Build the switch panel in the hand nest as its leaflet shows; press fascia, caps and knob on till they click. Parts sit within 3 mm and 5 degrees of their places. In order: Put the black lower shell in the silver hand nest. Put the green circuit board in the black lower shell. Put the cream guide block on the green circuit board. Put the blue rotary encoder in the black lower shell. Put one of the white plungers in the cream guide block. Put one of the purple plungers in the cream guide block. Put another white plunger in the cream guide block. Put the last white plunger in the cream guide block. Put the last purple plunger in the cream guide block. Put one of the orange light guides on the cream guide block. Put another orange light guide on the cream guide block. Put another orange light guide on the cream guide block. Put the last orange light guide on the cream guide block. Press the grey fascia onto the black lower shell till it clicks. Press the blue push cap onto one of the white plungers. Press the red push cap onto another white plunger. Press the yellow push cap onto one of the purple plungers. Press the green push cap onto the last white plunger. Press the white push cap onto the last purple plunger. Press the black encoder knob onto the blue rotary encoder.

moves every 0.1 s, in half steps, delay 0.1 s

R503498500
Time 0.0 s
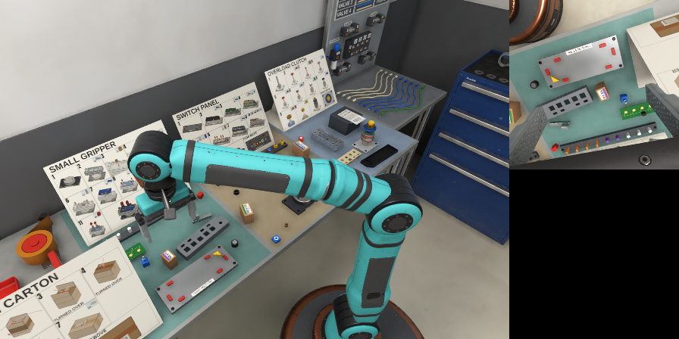C542 R447667382500600500421500438110

E490499
E466496
E432492
E399488
E375486
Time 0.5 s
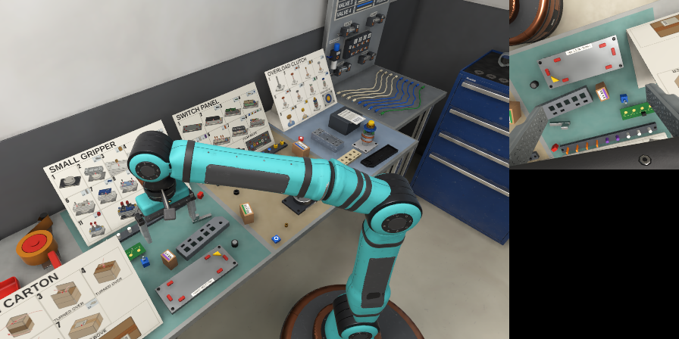C542 R447667382500600500421500438110

E368485
E379486
E407489
E443494
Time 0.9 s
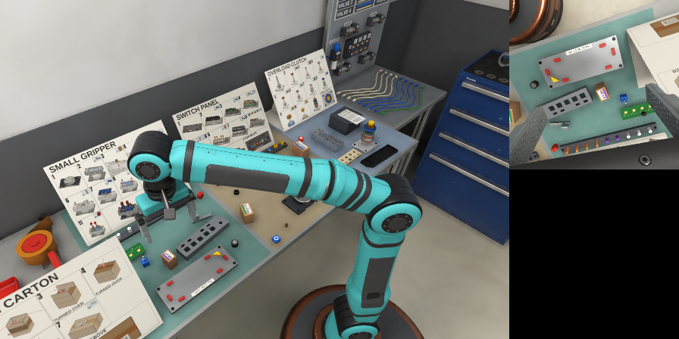C542 R447667382500600500421500438110

hold
hold
hold
hold
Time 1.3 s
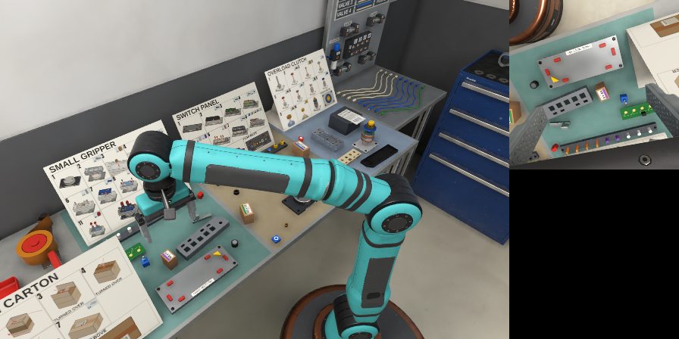C542 R447667382500600500421500438110

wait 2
E503500
E516500
E538500
E567500
E598500
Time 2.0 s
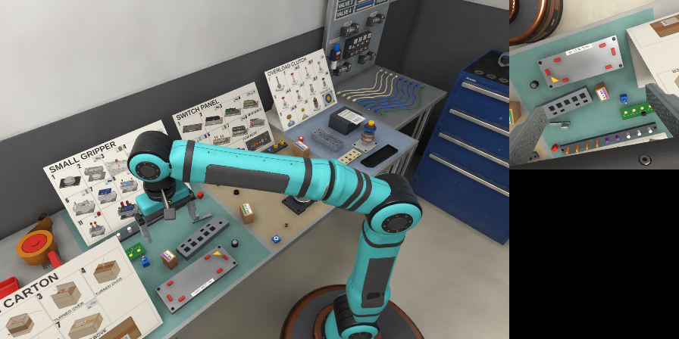C542 R447667382500600500421500438110

E625500
E649500
E666500
E677500
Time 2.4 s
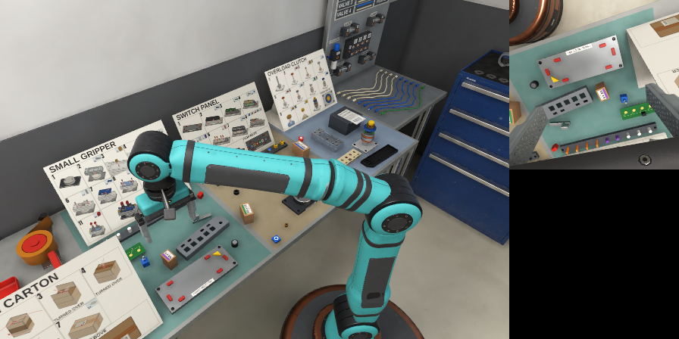C542 R447667382500600500421500438110

E681500
E679500
E669500
E653500
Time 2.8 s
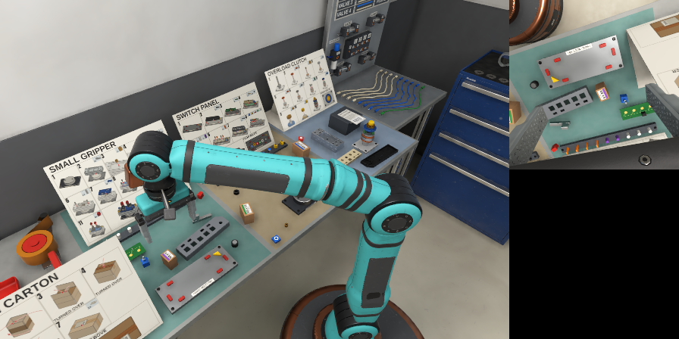C542 R447667382500600500421500438110

E631500
E605500
E574500
hold
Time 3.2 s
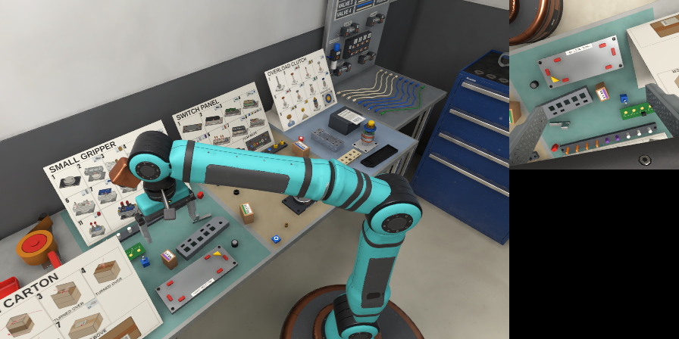C542 R447667382500600500421500438110

hold
hold
hold
hold
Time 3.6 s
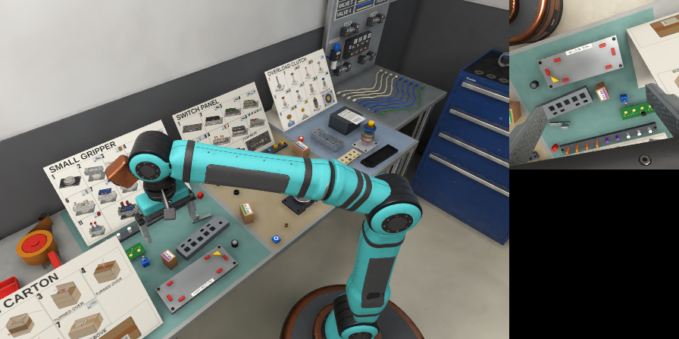C542 R447667382500600500421500438110

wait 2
E497502
E479515
E449537
E412563
E381585
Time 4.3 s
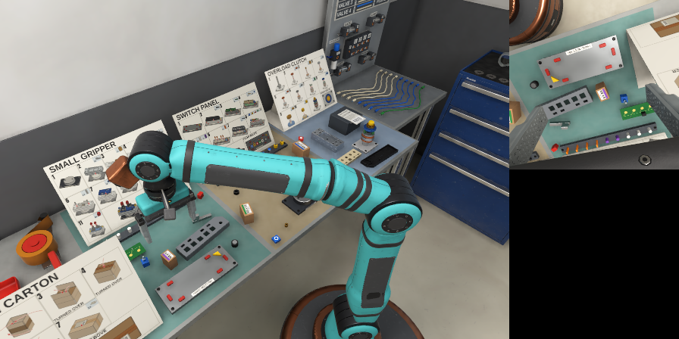C542 R447667382500600500421500438110

E361599
E355603
E365596
E390579
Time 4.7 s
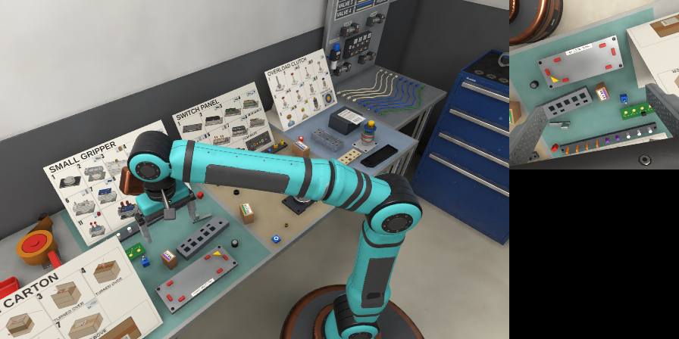C542 R447667382500600500421500438110

E426553
hold
hold
hold
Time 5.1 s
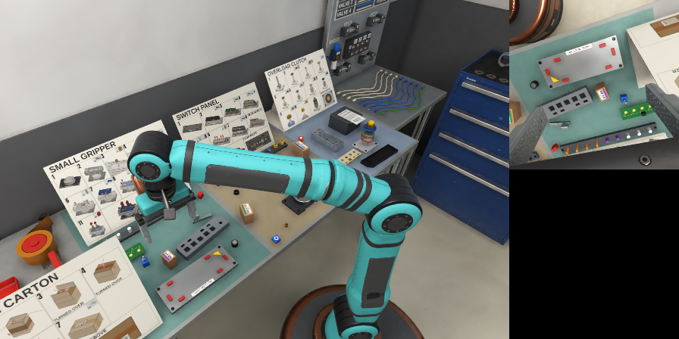C542 R447667382500600500421500438110

hold
hold
hold
R512498507500498500460
R523502516
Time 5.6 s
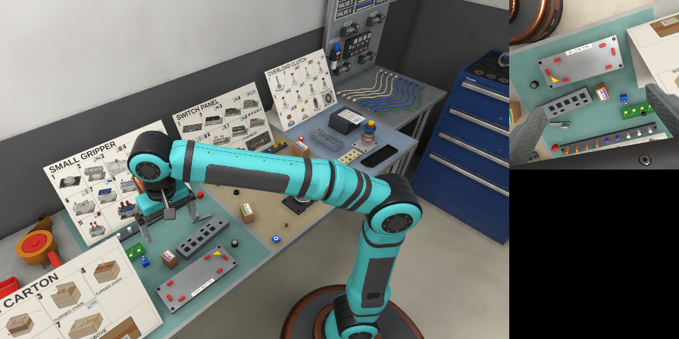C542 R447667382500600500421500438109

R544508535500492500500
R563514550500486500500
R582518567500476500500
R595522579502470501500
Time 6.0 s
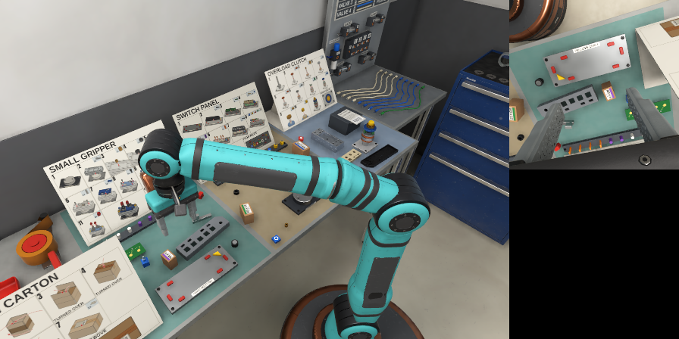C542 R454669388500600500425500434070

R604526585501466501500
R605526587501464501500
R605526586500464500500
R603526587500466500500
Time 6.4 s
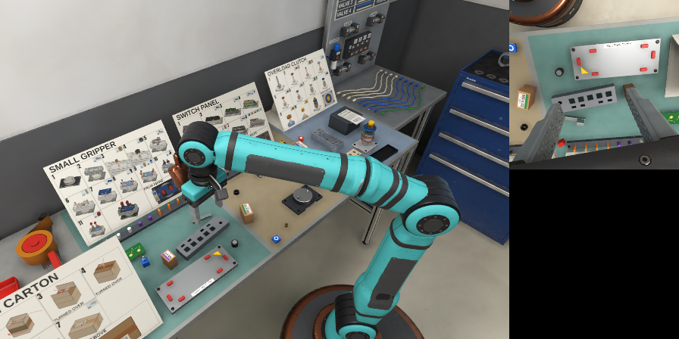C542 R472674403500600500441500420070

R604526586500470500500
R603526587502472499500
R604526588502474499500
R605526588502476499500
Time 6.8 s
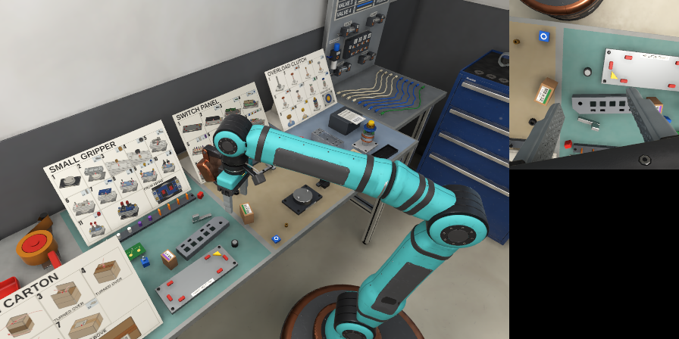C542 R490679419500600499457499410070

R606526588502478499500
R605526587502480499500
R603526588502480499500
R603526588502480499500
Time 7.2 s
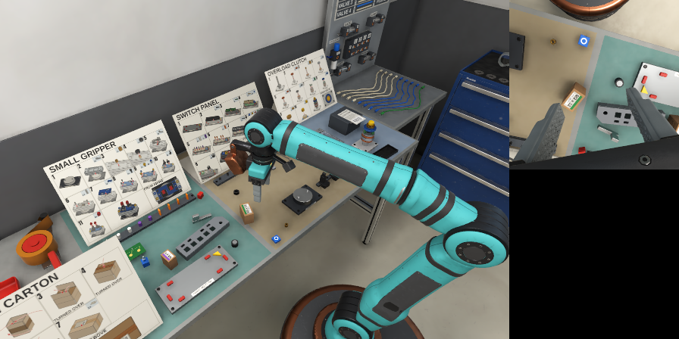C542 R510685436500600498471498404070

R602524588504480499500
R602524587504482499500
R604524587504482499500
R605524587502482498500
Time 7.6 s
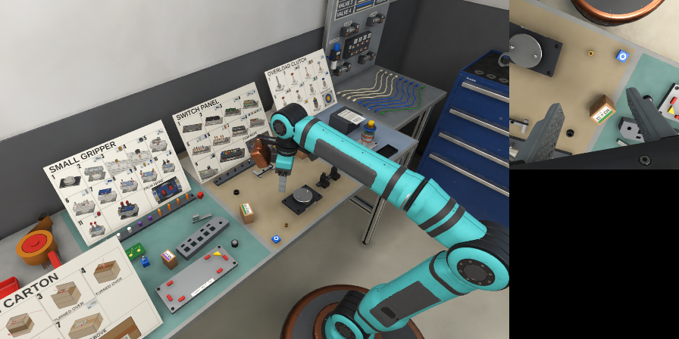C542 R526689450499600499481499402070

R605524589502482498500
R604526590502482498500
R603524589502482498500
R604524589502482498500
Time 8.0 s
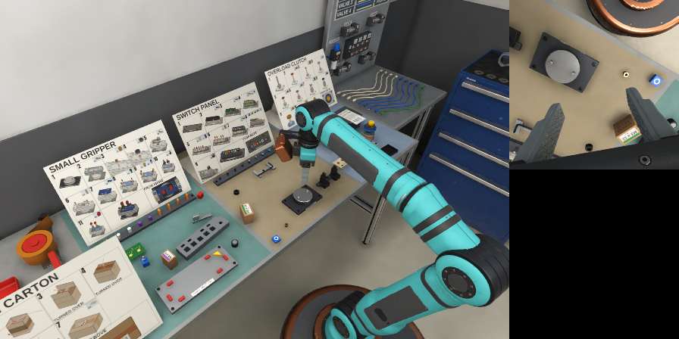C542 R544694465499600499493499400070

R603522588502482498500
R605524589502482498500
R604522588502480498500
R606522591502480498500
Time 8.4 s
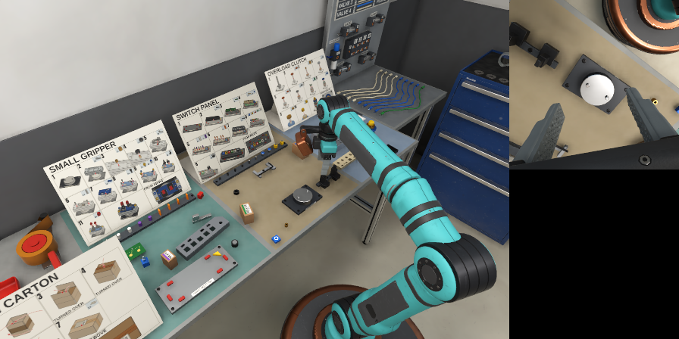C542 R562698481499600499504499400070

R605520590502480498500
R606520590502480498500
R604520589502478498500
R606520589500478498500
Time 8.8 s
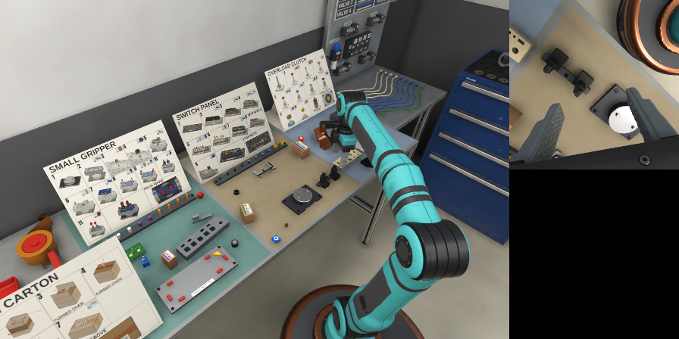C542 R583703499499600500519500402070

R605520589500476498500
R605520589500476498500
R604518590501474496500
R604518591501472496500
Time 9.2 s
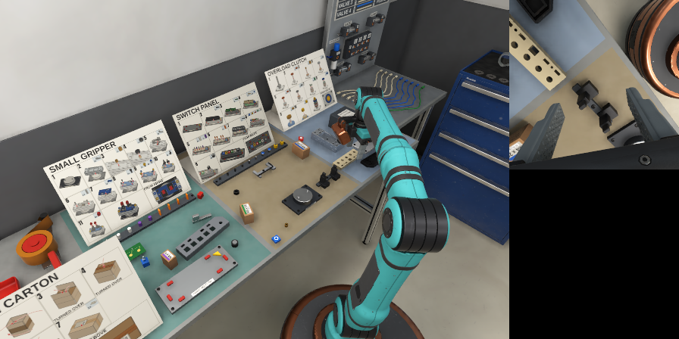C542 R599706512499600499531500405070

R604518590501470498500
R602522589501468498500
R598528585501468498500
R588536578501468498500
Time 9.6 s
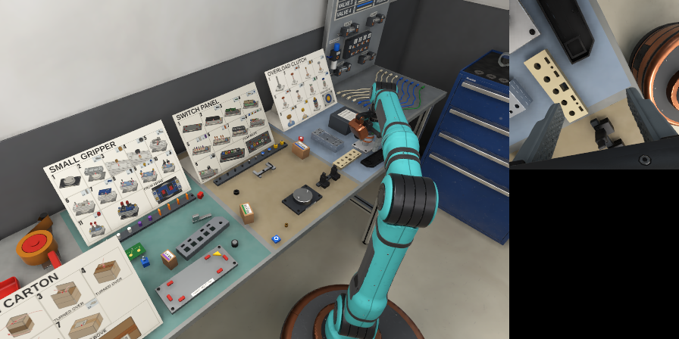C542 R617710528499600499549500413070

R566544557501472498500
R542548535501480498500
R518536516501488498500
R506522505
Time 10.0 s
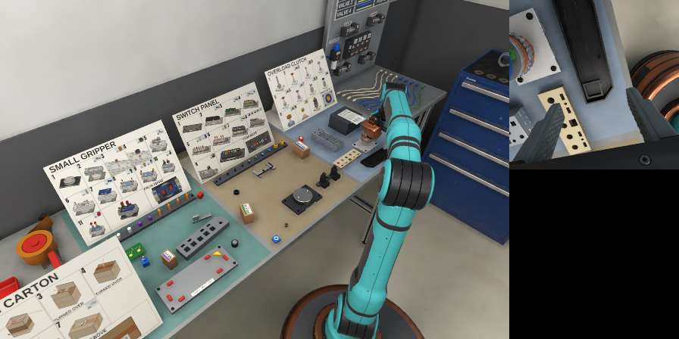C542 R628718538500600499562499421070

hold
hold
hold
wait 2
R498496496
